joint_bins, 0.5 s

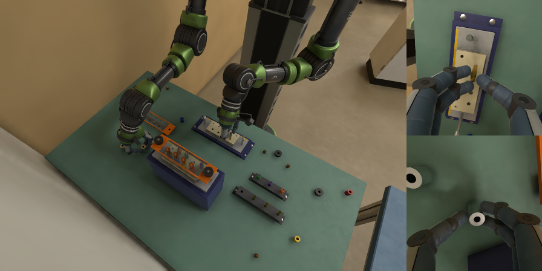R joints -6 21 74 -13 -63 -155, 636 -177 34, -11 3 -99, -96 27 11, 16, tips 0 -17 145, 12 16 146, -12 16 146. L joints -29 -7 117 -21 -81 -151, 415 84 84, -10 7 -99, 99 6 -10, 5, tips 0 12 145, 12 -13 147, -12 -7 145. Torso joints 731. Base. Camera 825 255 763, -43 -31 -85, -56 83 -2

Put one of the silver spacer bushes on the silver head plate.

124 121 155 129 108 125 0 128 133 126 128 124 127 128 124 127 180 132 149 133 113 116 27 128 129 128 128 128 128 128 126 128 128 128 128 128
